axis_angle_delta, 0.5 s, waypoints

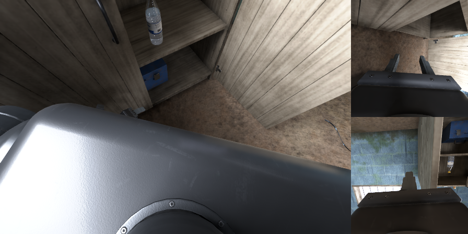R 561 -572 549, 72 65 -24, -68 73 -5, 0. L 306 243 394, 69 -22 -69, 47 -58 66, 55. Camera 106 12 992, 35 9 -93, 24 -97 0

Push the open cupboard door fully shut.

right position: 1.7 2.4 0.3; rotation: 0.48 0.11 0.87 3.6; gripper: 0.0
left position: 0.0 0.0 0.0; rotation: -0.85 -0.50 -0.17 0.1
